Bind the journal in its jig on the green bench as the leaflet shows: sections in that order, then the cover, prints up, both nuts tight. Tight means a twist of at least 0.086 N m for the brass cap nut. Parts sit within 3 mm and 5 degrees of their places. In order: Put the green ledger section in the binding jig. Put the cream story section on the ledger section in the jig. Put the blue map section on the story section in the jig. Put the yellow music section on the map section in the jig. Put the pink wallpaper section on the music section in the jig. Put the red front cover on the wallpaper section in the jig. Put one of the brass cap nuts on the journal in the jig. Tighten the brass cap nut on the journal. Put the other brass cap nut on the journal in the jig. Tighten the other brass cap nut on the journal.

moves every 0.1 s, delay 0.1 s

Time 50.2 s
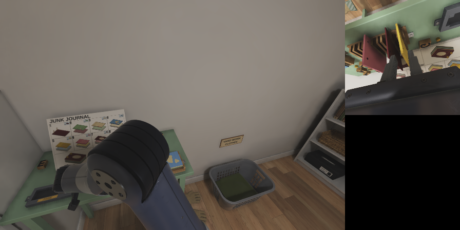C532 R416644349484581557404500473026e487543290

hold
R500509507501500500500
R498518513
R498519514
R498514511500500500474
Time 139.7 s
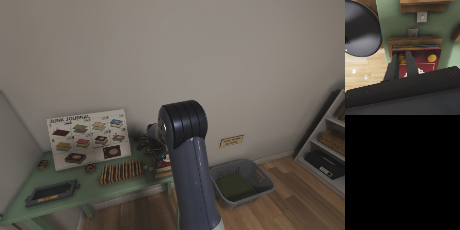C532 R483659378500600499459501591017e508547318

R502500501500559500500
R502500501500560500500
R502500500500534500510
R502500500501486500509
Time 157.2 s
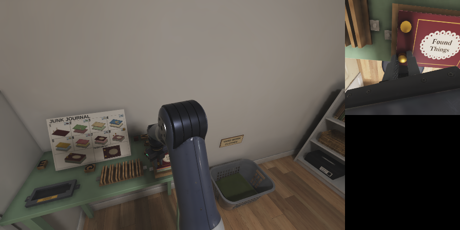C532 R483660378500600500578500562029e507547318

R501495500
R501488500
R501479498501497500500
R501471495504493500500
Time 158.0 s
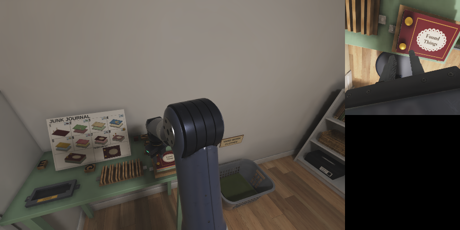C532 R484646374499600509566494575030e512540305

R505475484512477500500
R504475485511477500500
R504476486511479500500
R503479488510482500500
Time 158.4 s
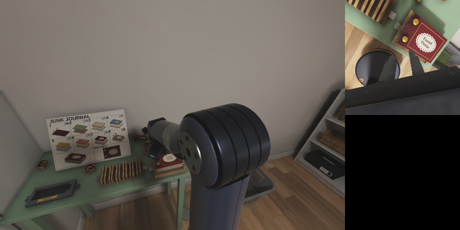C532 R486635368493596525536479591030e519534287

R502484490507485500500
R502490493504490500500
R501494497502495500500
R501497499501498500500
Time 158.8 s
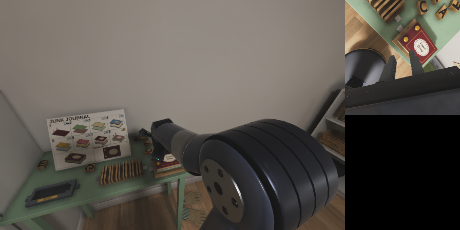C532 R487628364486593534515468594030e524533276

hold
hold
hold
hold
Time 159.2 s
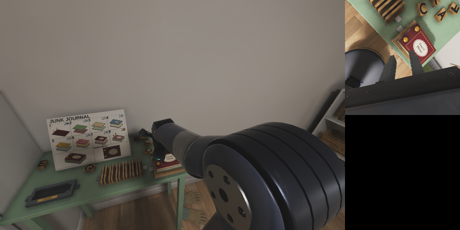C532 R487627364485593534513467594030e525533275

hold
hold
hold
hold
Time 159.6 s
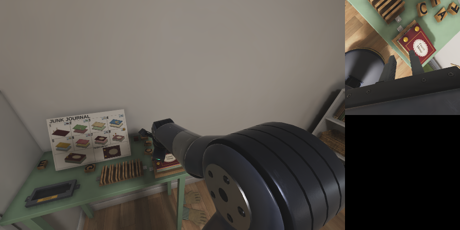C532 R487627364485593534514467594030e525533275

done
